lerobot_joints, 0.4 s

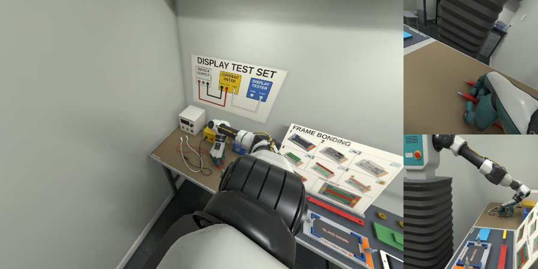R joints -5 56 70 92 -102 -107, 193 -501 -3, -26 5 -96, -7 100 7, 5, tips 18 32 106, 18 61 108, 6 43 74, -10 40 66, -21 39 60. Torso joints 455. Base. Head -55 46. Camera 36 -73 706, 40 -57 -72, -82 -57 0
{"j1.pos": -5.2, "j2.pos": 55.7, "j3.pos": 70.4, "j4.pos": 91.9, "j5.pos": -102.1, "j6.pos": -107.3, "grip.pos": 5, "thumb_x.pos": 17.7, "thumb_y.pos": 32.3, "thumb_z.pos": 106.0, "index_x.pos": 18.2, "index_y.pos": 61.5, "index_z.pos": 107.6, "middle_x.pos": 6.2, "middle_y.pos": 43.3, "middle_z.pos": 74.1, "ring_x.pos": -9.8, "ring_y.pos": 40.3, "ring_z.pos": 66.0, "little_x.pos": -21.3, "little_y.pos": 39.0, "little_z.pos": 59.6, "t1.pos": 454.8, "forward.pos": 0.0, "left.pos": 0.0, "turn_left.pos": 0.0, "pan.pos": -55.1, "tilt.pos": 45.9}

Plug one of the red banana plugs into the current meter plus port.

{"j1.pos": -5.2, "j2.pos": 55.7, "j3.pos": 70.4, "j4.pos": 91.9, "j5.pos": -102.1, "j6.pos": -107.3, "grip.pos": 0, "thumb_x.pos": 17.7, "thumb_y.pos": 35.8, "thumb_z.pos": 106.1, "index_x.pos": 18.2, "index_y.pos": 56.5, "index_z.pos": 107.6, "middle_x.pos": 6.2, "middle_y.pos": 43.5, "middle_z.pos": 74.0, "ring_x.pos": -9.8, "ring_y.pos": 40.3, "ring_z.pos": 65.1, "little_x.pos": -21.1, "little_y.pos": 39.0, "little_z.pos": 59.7, "t1.pos": 454.8, "forward.pos": -0.1, "left.pos": -0.1, "turn_left.pos": 0.0, "pan.pos": -55.1, "tilt.pos": 45.9}
